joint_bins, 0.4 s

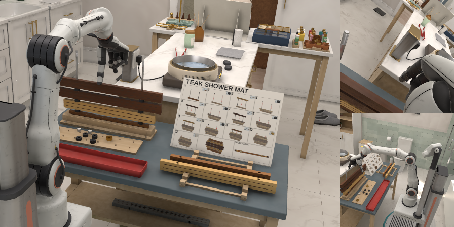R joints -5 7 86 -20 59 -8, 687 62 256, 0 0 -100, 100 -1 0, 97, tips 22 -14 176, 23 147 177, 8 63 109, -14 57 94, -30 55 85. Torso joints 284. Base. Camera -881 -625 856, 88 23 -41, 28 -96 7

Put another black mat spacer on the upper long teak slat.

128 121 136 128 127 129 157 128 140 129 128 120 129 128 129 127 128 128 128 128 128 128 128 128 128 128
